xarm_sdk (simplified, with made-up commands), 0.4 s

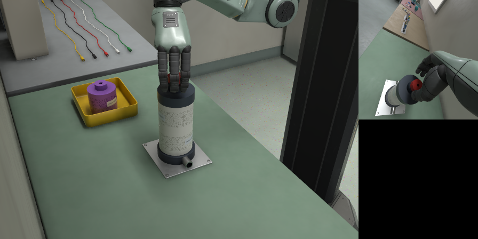R 591 -154 1065, 0 0 -100, 72 69 0, 56, tips 11 16 148, 28 91 150, 6 91 150, -16 92 146. Camera 1242 375 1516, -64 -52 -56, -63 78 0
arm.set_servo_cartesian([591.2, -154.3, 1065.3, 180.0, 0.3, 133.8])
arm.set_gripper_position(412)
arm.move_thumb(11.3, 15.7, 148.4)
arm.move_index(27.5, 90.7, 149.7)
arm.move_middle(5.5, 90.6, 149.5)
arm.move_ring(-16.4, 91.7, 145.7)

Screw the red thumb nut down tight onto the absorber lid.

arm.set_servo_cartesian([601.4, -116.9, 1065.4, 180.1, -0.1, 139.9])
arm.set_gripper_position(375)
arm.move_thumb(22.1, 21.7, 149.0)
arm.move_ring(-16.4, 91.2, 145.6)
